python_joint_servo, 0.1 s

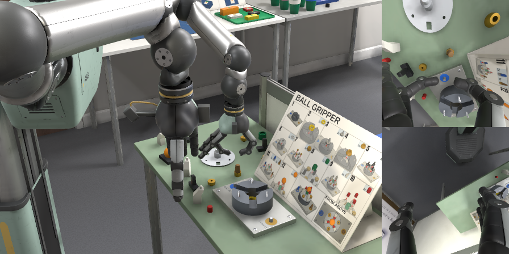R joints 152 61 -131 138 -81 29 69, 361 -302 395, 0 0 -100, 0 100 0, 126, tips 0 -75 145, 23 74 147, 0 74 147, -23 74 147. L joints 81 46 -107 103 -68 -11 -34, 475 245 98, 0 -1 -100, 100 0 0, 26, tips 0 24 129, 23 -102 129, 0 -19 130, -23 -102 129. Torso joints 810. Base. Camera 440 -1092 897, -6 88 -46, 100 5 -4
right.servo_j([2.647, 1.072, -2.287, 2.411, -1.417, 0.503, 1.201])
right.gripper.move(0.126)
right.move_thumb(0.000, -0.075, 0.145)
right.move_index(0.023, 0.074, 0.147)
right.move_middle(0.000, 0.074, 0.147)
right.move_ring(-0.023, 0.074, 0.147)
left.servo_j([1.420, 0.803, -1.869, 1.798, -1.188, -0.191, -0.600])
left.gripper.move(0.026)
left.move_thumb(0.000, 0.024, 0.129)
left.move_index(0.023, -0.102, 0.129)
left.move_middle(0.000, -0.019, 0.130)
left.move_ring(-0.023, -0.102, 0.129)
torso.move(0.810)
base.move(0.000, 0.000, 0.000)

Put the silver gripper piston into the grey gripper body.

right.servo_j([2.647, 1.070, -2.287, 2.411, -1.417, 0.504, 1.202])
left.servo_j([1.453, 0.953, -1.914, 1.825, -1.156, -0.168, -0.706])
left.gripper.move(0.023)
left.move_thumb(0.000, 0.022, 0.128)
left.move_index(0.023, -0.103, 0.129)
